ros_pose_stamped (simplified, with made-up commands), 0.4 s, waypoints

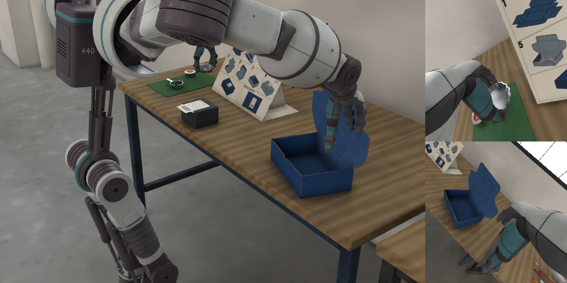R 383 -557 1107, 0 0 -100, 96 29 0, 119, tips 21 -14 151, 30 130 153, 6 131 155. L 742 633 883, 1 0 -100, -98 -19 -1, 80, tips 21 -9 153, 30 -109 155, 6 -108 154. Base. Camera -579 -1381 1741, 49 73 -47, 82 -57 -2
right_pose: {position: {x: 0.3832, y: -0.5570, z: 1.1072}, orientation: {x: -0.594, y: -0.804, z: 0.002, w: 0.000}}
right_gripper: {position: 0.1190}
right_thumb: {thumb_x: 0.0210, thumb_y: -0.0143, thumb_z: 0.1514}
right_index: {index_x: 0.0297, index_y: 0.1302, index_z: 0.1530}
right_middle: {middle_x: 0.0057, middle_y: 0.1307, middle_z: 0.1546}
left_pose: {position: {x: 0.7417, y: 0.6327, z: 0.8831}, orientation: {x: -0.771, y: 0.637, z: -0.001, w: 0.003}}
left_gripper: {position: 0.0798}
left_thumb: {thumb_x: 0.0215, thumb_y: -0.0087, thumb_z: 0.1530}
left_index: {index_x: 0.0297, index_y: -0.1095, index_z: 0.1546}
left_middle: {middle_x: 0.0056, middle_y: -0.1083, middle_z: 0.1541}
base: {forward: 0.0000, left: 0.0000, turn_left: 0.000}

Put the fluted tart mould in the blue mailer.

right_pose: {position: {x: 0.3823, y: -0.5575, z: 1.1064}, orientation: {x: -0.594, y: -0.804, z: 0.002, w: 0.001}}
right_thumb: {thumb_x: 0.0211, thumb_y: -0.0142, thumb_z: 0.1515}
right_middle: {middle_x: 0.0056, middle_y: 0.1306, middle_z: 0.1539}
left_pose: {position: {x: 0.7198, y: 0.5329, z: 0.9413}, orientation: {x: -0.768, y: 0.640, z: 0.000, w: 0.001}}
left_gripper: {position: 0.0651}
left_thumb: {thumb_x: 0.0221, thumb_y: -0.0223, thumb_z: 0.1529}
left_index: {index_x: 0.0295, index_y: -0.1019, index_z: 0.1548}
left_middle: {middle_x: 0.0058, middle_y: -0.1030, middle_z: 0.1535}
base: {forward: 0.0000, left: 0.0001, turn_left: 0.000}
